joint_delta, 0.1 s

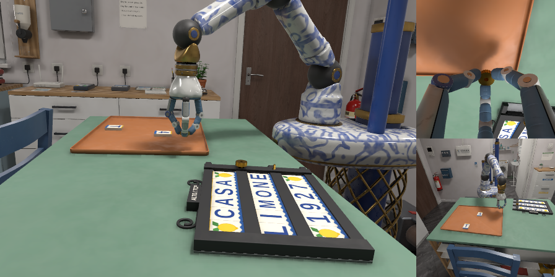R joints -22 40 3 83 -3 57 -123, 549 217 65, 0 0 -100, -86 52 0, 18, tips 0 -16 146, 16 9 146, -15 8 146. Torso joints 544. Base. Camera 593 1081 259, -12 -96 -24, -99 12 4

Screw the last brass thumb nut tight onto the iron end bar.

R471473538550475481447486t500515493i481489488m520491489 B500500500
